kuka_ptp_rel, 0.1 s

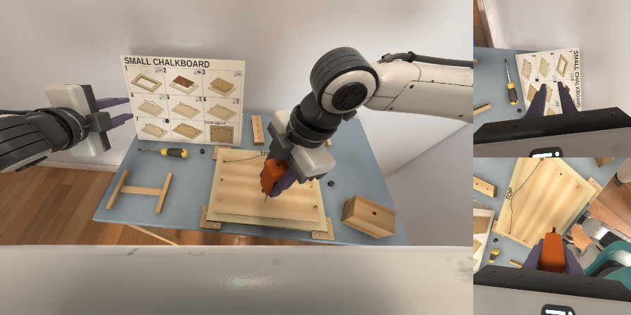R joints 85 40 -84 127 93 -84 -23, 319 -80 185, -7 18 -98, -94 -33 1, 42. L joints 23 74 -31 141 24 -66 -25, 502 296 251, 85 -1 -52, 52 -1 85, 30. Torso joints 394. Base. Head 0 57. Camera 141 0 569, 55 0 -84, 0 -100 0

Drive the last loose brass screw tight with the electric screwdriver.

R: PTP_REL {A1 0.85, A2 4.72, A3 -0.23, A4 1.47, A5 1.50, A6 -0.11, A7 -4.21}
R: GRIP(31.8)
L: PTP_REL {A1 0.08, A2 -0.03, A3 0.02, A4 0.00, A5 0.09, A6 -0.07, A7 -0.06}
